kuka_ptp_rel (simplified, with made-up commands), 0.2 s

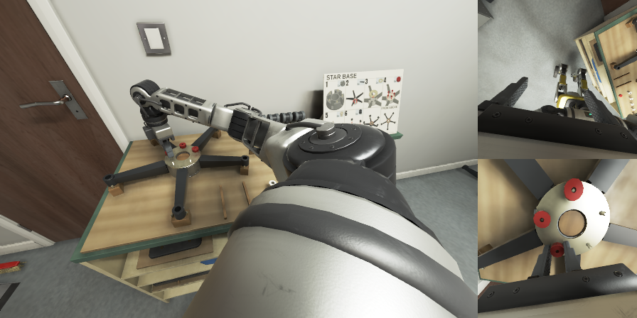R joints 62 43 -48 74 -116 104 132, 529 -335 82, 0 0 -100, -93 38 0, 24. L joints 169 40 -124 90 -34 115 -136, 295 235 485, 0 0 -100, 0 -100 0, 110. Torso joints 371. Base. Head -60 42. Camera 82 -72 451, 37 -64 -67, -87 -50 0

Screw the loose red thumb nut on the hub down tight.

R: PTP_REL {A1 -0.32, A2 -0.20, A3 0.62, A4 0.04, A5 -0.46, A6 0.28, A7 7.07}
R: GRIP(0.3)
